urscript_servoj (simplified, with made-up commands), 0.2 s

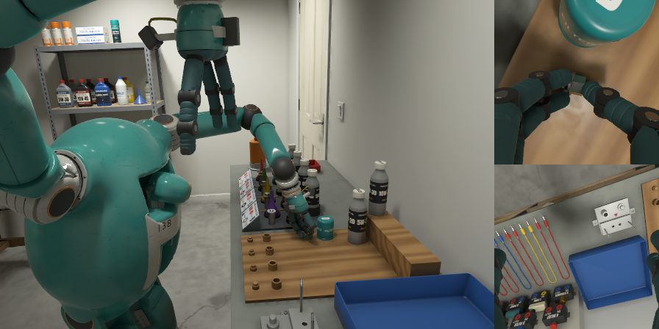R joints -14 147 44 71 -40 109 110, 388 -327 493, 0 0 -100, 0 100 0, 126, tips 0 -75 146, 12 74 147, -12 74 147. L joints 87 66 -93 111 -114 62 25, 492 240 38, 31 6 -95, 65 -74 17, 9, tips 0 13 145, 12 -13 146, -12 -13 146. Torso joints 477. Base. Camera 534 -736 572, -22 93 -29, 98 22 -4
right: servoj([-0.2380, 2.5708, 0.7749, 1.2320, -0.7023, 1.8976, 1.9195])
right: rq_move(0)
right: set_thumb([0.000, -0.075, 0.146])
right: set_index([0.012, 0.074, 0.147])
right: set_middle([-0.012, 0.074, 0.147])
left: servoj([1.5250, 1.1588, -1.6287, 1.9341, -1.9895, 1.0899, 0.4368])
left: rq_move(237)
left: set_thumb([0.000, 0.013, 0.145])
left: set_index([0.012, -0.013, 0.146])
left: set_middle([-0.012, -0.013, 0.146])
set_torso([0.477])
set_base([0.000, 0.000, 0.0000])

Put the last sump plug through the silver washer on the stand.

left: servoj([1.5264, 1.1695, -1.6231, 1.9221, -1.9314, 1.0645, 0.3442])
left: rq_move(255)
left: set_thumb([0.000, 0.010, 0.144])
left: set_index([0.012, -0.010, 0.146])
left: set_middle([-0.012, -0.012, 0.146])
set_base([0.000, 0.000, -0.0002])
